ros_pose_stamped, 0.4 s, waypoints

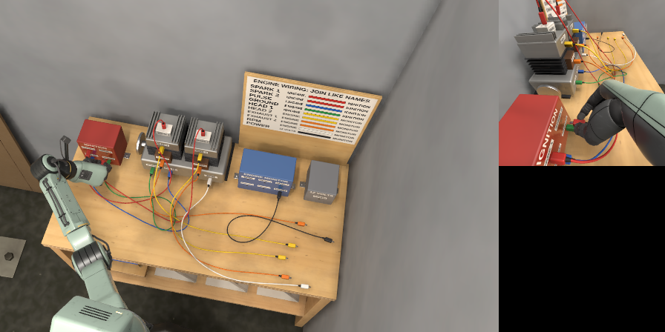R 656 418 106, 59 19 -79, -3 -97 -25, 0, tips 19 44 147, 22 70 149, 8 54 76, -14 52 67. Base. Camera 36 -247 1746, 43 8 -90, 30 -95 6
pose: {position: {x: 0.6558, y: 0.4176, z: 0.1059}, orientation: {x: -0.944, y: 0.054, z: -0.303, w: 0.117}}
gripper: {position: 0.0000}
thumb: {thumb_x: 0.0190, thumb_y: 0.0438, thumb_z: 0.1471}
index: {index_x: 0.0218, index_y: 0.0697, index_z: 0.1492}
middle: {middle_x: 0.0083, middle_y: 0.0545, middle_z: 0.0756}
ring: {ring_x: -0.0135, ring_y: 0.0516, ring_z: 0.0668}
base: {forward: 0.0000, left: 0.0000, turn_left: 0.000}

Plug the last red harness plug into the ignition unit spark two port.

pose: {position: {x: 0.6640, y: 0.4187, z: 0.1060}, orientation: {x: -0.944, y: 0.053, z: -0.303, w: 0.119}}
thumb: {thumb_x: 0.0252, thumb_y: 0.0554, thumb_z: 0.1433}
index: {index_x: 0.0236, index_y: 0.0569, index_z: 0.1443}
middle: {middle_x: 0.0083, middle_y: 0.0545, middle_z: 0.0736}
ring: {ring_x: -0.0135, ring_y: 0.0526, ring_z: 0.0658}
base: {forward: 0.0001, left: 0.0000, turn_left: 0.000}
